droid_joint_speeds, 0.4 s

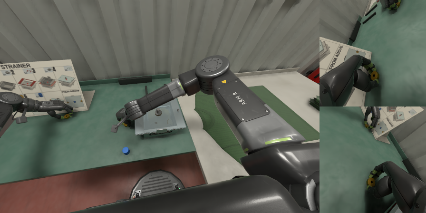R joints 93 4 -117 97 49 -44 72, 415 129 17, 0 0 -100, 70 71 0, 22, tips 16 27 124, 24 64 125, 6 64 125, -9 40 59, -21 39 54. L joints 54 56 -44 50 102 -74 -81, 525 486 18, 7 4 -100, -50 86 0, 22, tips 14 -27 124, 24 -65 125, 6 -63 125, -10 -40 61, -21 -39 55. Torso joints 326. Base. Head -9 49. Camera 78 -9 553, 63 -10 -77, -16 -99 1

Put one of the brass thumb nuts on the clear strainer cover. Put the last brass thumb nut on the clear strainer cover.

[0.06, 0.01, 0.03, 0.04, 0.06, -0.02, -0.02, 0.93, -0.003, 0.002, -0.002, 0.000, 0.000, 0.000, 0.000, 0.000, 0.000, -0.001, 0.002, -0.002, -0.001, 0.003, -0.006, 0.03, 0.03, -0.01, 0.05, 0.00, -0.03, 0.05, 0.93, 0.002, -0.003, 0.000, 0.000, 0.003, 0.000, 0.000, 0.000, 0.000, 0.000, -0.001, -0.007, -0.001, 0.000, -0.004, 0.002, 0.000, 0.000, 0.000, 0.00, 0.00]
